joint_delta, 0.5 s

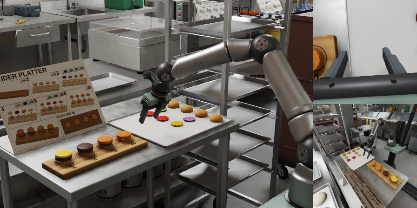R joints 25 43 49 85 129 -46 39, 713 63 78, 43 1 -90, 1 -100 0, 66. Torso joints 460. Camera -555 1243 725, 68 -66 -32, -69 -72 0

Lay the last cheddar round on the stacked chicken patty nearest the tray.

R615543527460542457350500
